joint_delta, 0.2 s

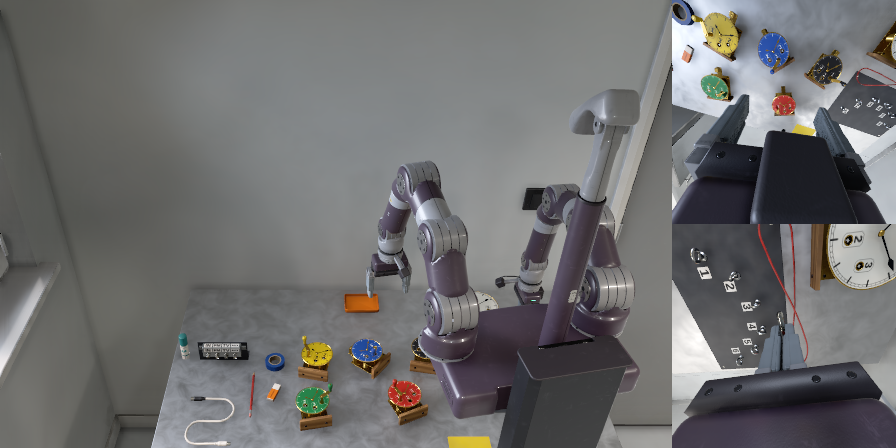R joints 5 59 32 80 1 10 90, 429 -221 160, -1 0 -100, 100 -9 -1, 7. L joints 5 31 26 99 0 24 -5, 438 222 336, 0 0 -100, 0 -100 0, 94. Torso joints 979. Base. Camera -980 669 1645, 79 -16 -59, -20 -98 1

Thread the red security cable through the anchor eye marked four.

R541559520463457447537494 L500500500500499500501500 B500500500
